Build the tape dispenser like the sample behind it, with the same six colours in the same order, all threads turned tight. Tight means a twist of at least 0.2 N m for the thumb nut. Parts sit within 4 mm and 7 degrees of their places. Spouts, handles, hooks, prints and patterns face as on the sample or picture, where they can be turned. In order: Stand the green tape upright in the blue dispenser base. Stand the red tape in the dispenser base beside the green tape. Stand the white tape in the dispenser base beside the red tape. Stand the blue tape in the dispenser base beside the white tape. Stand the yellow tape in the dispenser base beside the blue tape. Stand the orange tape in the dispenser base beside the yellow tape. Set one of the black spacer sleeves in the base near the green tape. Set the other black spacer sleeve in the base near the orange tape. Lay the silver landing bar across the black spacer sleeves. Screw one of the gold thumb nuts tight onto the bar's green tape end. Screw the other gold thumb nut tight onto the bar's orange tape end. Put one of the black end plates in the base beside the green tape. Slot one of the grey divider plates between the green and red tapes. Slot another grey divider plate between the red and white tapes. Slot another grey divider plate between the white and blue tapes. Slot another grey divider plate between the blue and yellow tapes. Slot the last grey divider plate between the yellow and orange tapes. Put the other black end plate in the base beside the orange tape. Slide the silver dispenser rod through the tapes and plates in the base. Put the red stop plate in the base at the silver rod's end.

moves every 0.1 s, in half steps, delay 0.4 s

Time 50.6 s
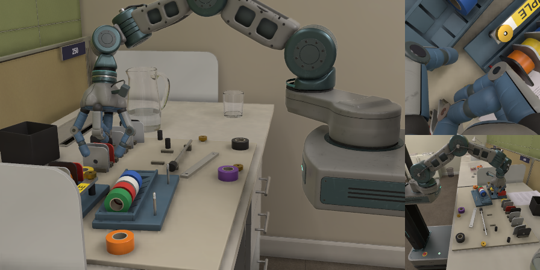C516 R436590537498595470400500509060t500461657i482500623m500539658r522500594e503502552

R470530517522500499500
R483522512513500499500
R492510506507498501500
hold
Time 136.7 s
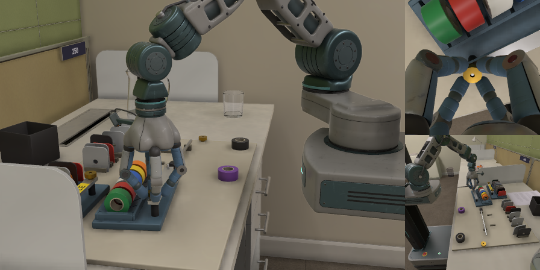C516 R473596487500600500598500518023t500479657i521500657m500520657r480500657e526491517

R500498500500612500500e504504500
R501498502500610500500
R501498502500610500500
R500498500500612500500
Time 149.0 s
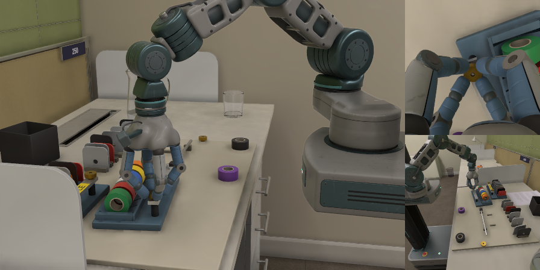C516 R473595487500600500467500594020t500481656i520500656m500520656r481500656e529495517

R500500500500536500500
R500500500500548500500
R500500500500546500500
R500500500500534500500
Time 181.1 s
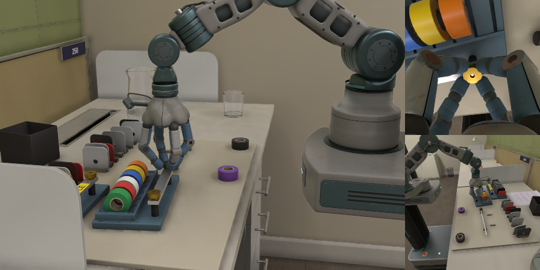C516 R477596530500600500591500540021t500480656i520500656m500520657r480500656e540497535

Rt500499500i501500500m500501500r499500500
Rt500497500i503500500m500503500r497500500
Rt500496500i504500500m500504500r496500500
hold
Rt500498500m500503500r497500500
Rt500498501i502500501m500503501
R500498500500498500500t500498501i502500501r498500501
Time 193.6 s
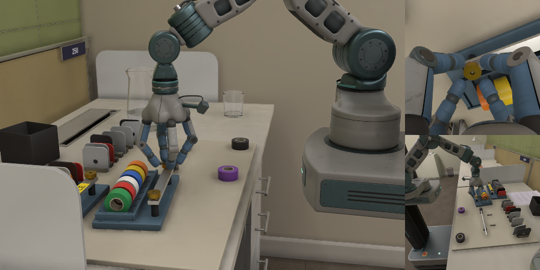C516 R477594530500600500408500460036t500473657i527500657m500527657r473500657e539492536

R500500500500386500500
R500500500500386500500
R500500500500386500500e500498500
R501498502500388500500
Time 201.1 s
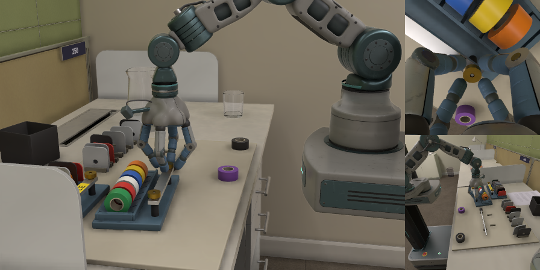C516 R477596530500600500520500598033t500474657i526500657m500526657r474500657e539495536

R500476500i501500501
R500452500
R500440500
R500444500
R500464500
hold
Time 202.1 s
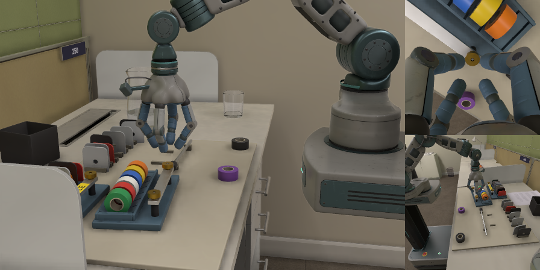C516 R477583530500600500520500598036t500473658i528500658m500527657r473500657e543490536

Rt500482500m500510500r516500493
Rt500490500m500511500r516500492
Rm500512500r515500491
Rt500498500m500510500r515500490
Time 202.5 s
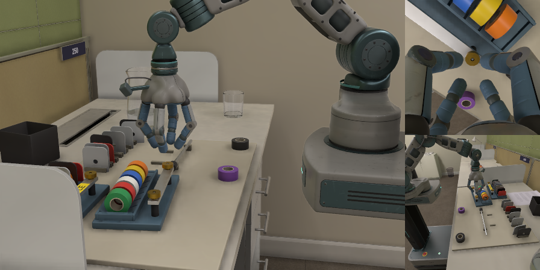C516 R477583530500600500520500598048t500465658i528500658m500532657r476500658e543490536

Rr514500490
Rm500503500r513500489
Rr513500488
Rr512500488
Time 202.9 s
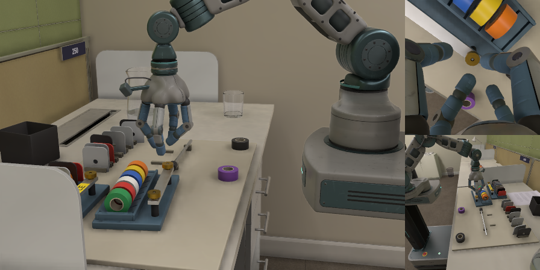C516 R477583530500600500520500598075t500451658i528500658m500545658r496500648e543490536

Rr511500487
Rr510500487
Ri493500501r507500489
Ri485500495r504500491
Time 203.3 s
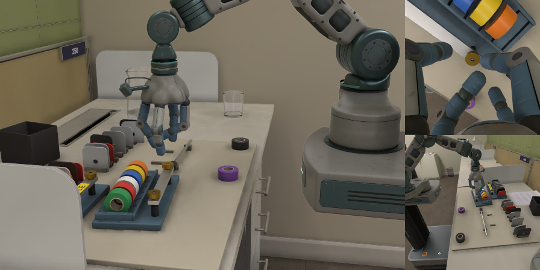C516 R477583530500600500520500598079t500451658i528500658m500549657r512500634e543490536

Ri483500493r502500493
Ri484500492r501500493
Ri484500491r501500493
Ri485500491r501500493
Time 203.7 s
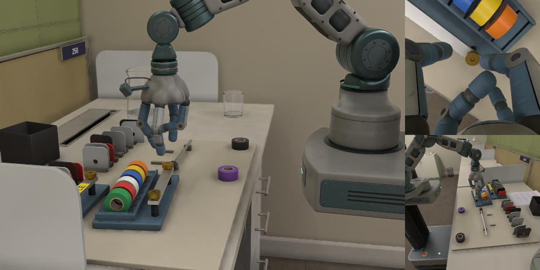C516 R477583530500600500520500598079t500451658i525500658m500549657r523500620e543490536

Ri485500490r501500493
Ri486500490r500500493
Ri486500489r500500493
Ri487500489r499500494
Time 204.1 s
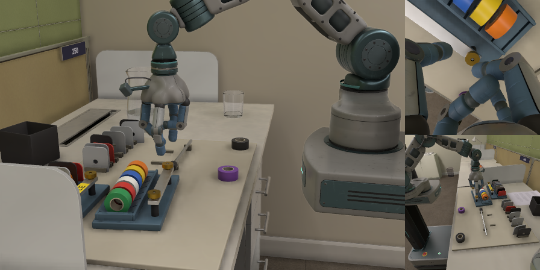C516 R477583530500600500520500598079t500451658i510500652m500549657r524500611e543490536

Ri488500488
Ri488500487
Ri489500487
Ri493500490
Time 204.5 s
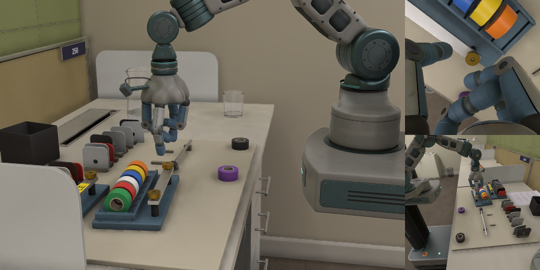C516 R477583530500600500520500598079t500451658i495500641m500549657r524500601e543490536

Ri490500486r501500501
Ri491500487
Ri492500487
Ri493500487
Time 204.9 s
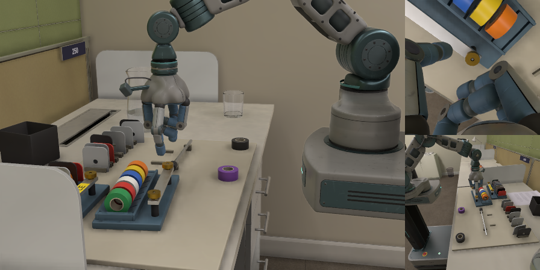C516 R477583530500600500520500598079t500451658i485500629m500549657r522500597e543490536

hold
Ri493500487
hold
hold
Ri493500487
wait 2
B503500495
Ri493500487 B513500482
B527499463
B538498447
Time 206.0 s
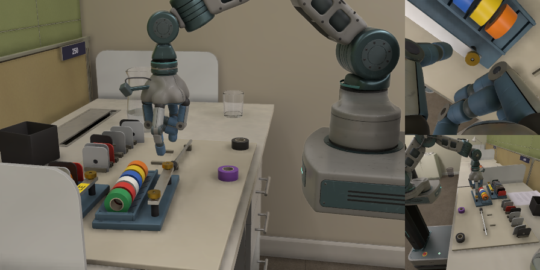C516 R477583530500600500520500598079t500451658i482500623m500549657r522500595e543490536

R497502504 B543498440
Ri493500487 B543498441
B538498448
B528499462
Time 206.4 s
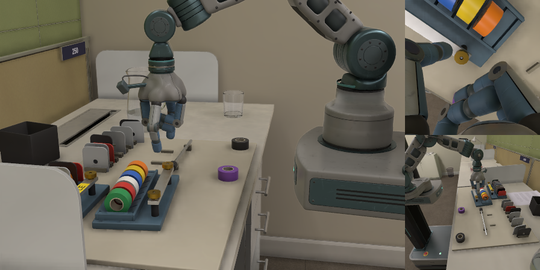C516 R474583537500600500525500597079t500451658i483500623m500549657r522500595e539490540

B514500483
hold
R502498496
hold
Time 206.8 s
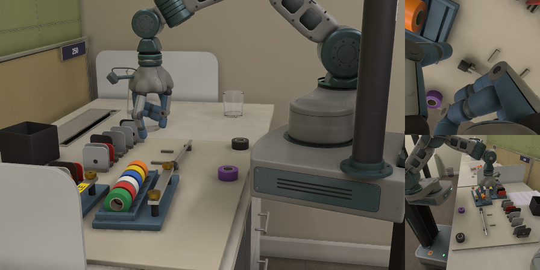C516 R464584567500600500543500590079t500451658i483500623m500549657r522500595e530490558

Ri493500487
hold
hold
hold
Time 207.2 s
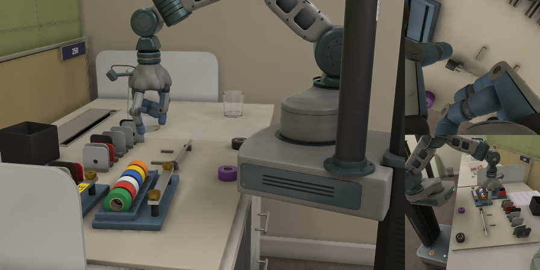C516 R464583569500600500544500590079t500451658i483500623m500549657r522500595e529490558

R476504514500468500500
R450510527500436500500
R436514533500422500500
R439512533500422500500
R441510532500422500500e448534521
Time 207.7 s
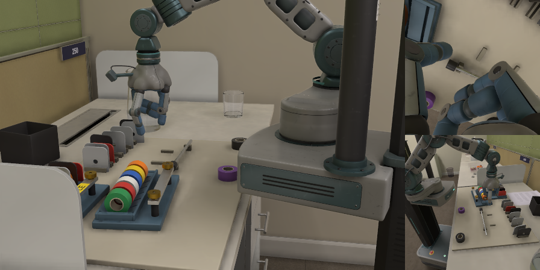C516 R464583569500600500544500590079t500451658i483500623m500549657r522500595e529490558

R439512533500422500500e449538520
R439512533501422502500
R439510533500422503500
R439512533501422502500
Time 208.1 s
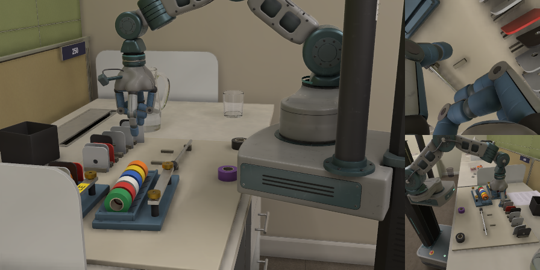C516 R452586575501600500495500600079t500451658i483500623m500549657r522500595e518495563

R442512533501424502500
R446510528501430502500e454538513
R454508526500440500500e459532512
R468506518500458500500e471522508
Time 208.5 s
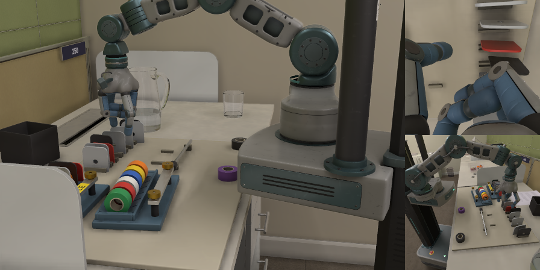C516 R439588582500600500441501581079t500451658i483500623m500549657r522500594e507502568

R479504509501474502500
R491500505501488502500
hold
R500500500500500500500i493500487
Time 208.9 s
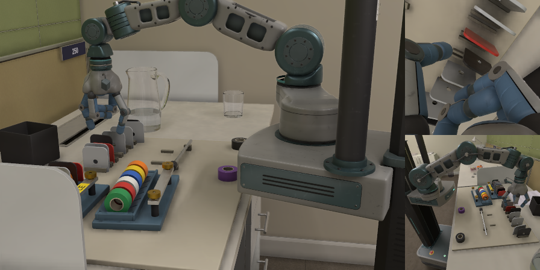C516 R428590588500600500409501542079t500451658i483500623m500549657r522500594e496509571

hold
R500504500
R500520500
R502536499
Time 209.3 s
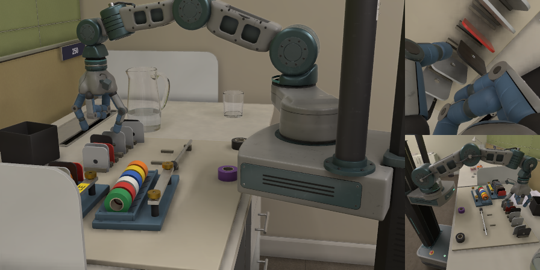C516 R425590590500600500405500531079t500451658i483500623m500549657r522500594e494511572

R500540497
R500532500
R500522500
R500512500
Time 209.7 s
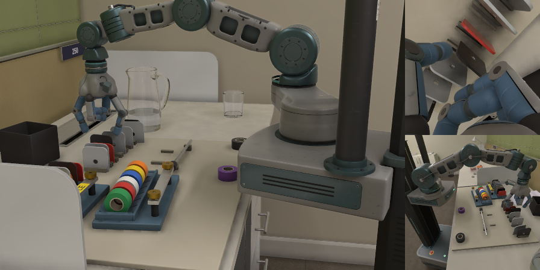C516 R425593590500600500405500531079t500451658i483500623m500549657r522500594e493512572

hold
R500502500
hold
hold
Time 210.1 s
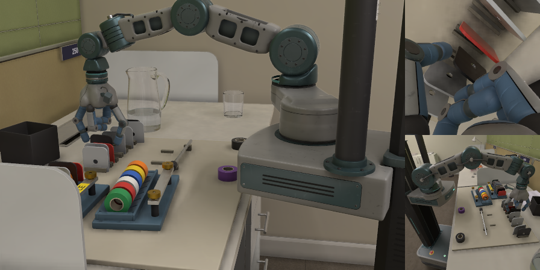C516 R425599590500600500405500531079t500451658i483500623m500549657r522500594e492514572

Rt500508500m500492500
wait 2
Rt500503500m500496500
Rt500504499m500494500
Rt500505499m500492499
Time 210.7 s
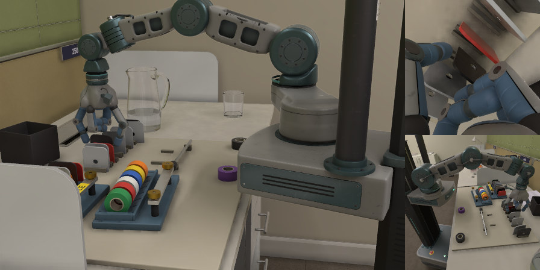C516 R425600589500600500405500531076t500453658i483500623m500548657r522500594e492515572

Rt500506498m500490498
Rt500507498m500488497
Rt500508498m500487496
Rt500508498
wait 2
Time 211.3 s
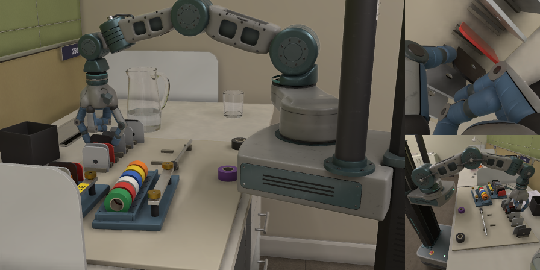C516 R425600589500600500405500531066t500458658i483500623m500543658r522500594e492515572

R500474500
R500448497
R503420485
R509412467500498500500e523456481
R517432438500496500500e532462470
R526462413500494500500
